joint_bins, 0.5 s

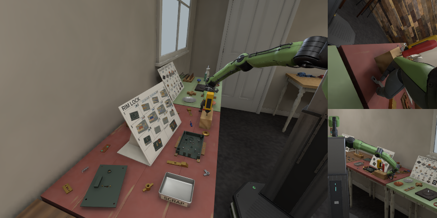R joints -57 67 40 68 11, 103 -652 21, 33 -24 -91, 60 80 1, 11, tips 15 28 124, 15 65 125, 6 43 75, -10 40 67. Torso joints 706. Base. Camera 981 6 550, -54 -70 -45, -80 60 3

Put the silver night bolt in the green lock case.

130 125 129 123 124 20 128 131 128 129 125 128 128 128 128 128 128 128 128 128 128 128
